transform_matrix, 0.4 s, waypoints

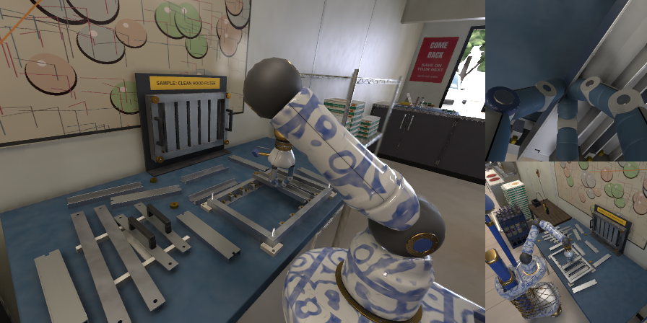R 425 -180 923, 5 -7 -100, -1 -100 7, 0, tips 0 -9 146, 6 4 146, -5 4 146. Base. Camera 81 446 1301, 59 -71 -39, -75 -66 7
matrix: 0.999 -0.013 0.048 0.425 -0.009 -0.997 -0.074 -0.180 0.049 0.073 -0.996 0.923; gripper: 0.000; thumb: 0.000 -0.009 0.146; index: 0.006 0.004 0.146; middle: -0.005 0.004 0.146
base: 0.000 0.000 0.000

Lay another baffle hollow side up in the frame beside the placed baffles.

matrix: 0.999 -0.015 0.046 0.424 -0.012 -0.997 -0.075 -0.181 0.047 0.074 -0.996 0.920; gripper: 0.012; thumb: 0.000 0.009 0.136; index: -0.014 -0.008 0.131; middle: 0.015 -0.009 0.130
